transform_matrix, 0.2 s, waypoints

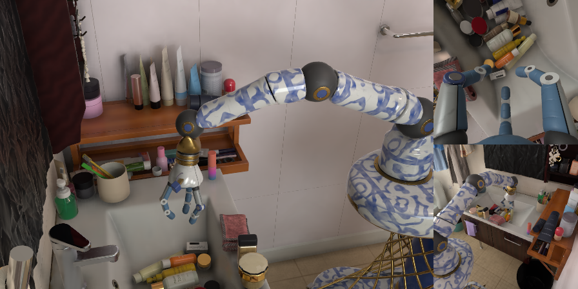R 709 -3 183, 16 22 -96, 56 -82 -10, 46, tips 0 -36 146, 25 14 146, -24 14 146. Camera 830 902 991, -19 -82 -54, -97 23 0
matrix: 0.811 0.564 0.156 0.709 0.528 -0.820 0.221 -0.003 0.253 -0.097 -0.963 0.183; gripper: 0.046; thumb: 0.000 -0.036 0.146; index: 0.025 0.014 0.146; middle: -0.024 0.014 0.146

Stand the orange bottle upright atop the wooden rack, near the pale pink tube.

matrix: 0.915 0.362 0.179 0.730 0.315 -0.918 0.242 -0.009 0.252 -0.165 -0.954 0.125; gripper: 0.038; thumb: 0.000 -0.028 0.145; index: 0.020 0.011 0.145; middle: -0.020 0.011 0.145
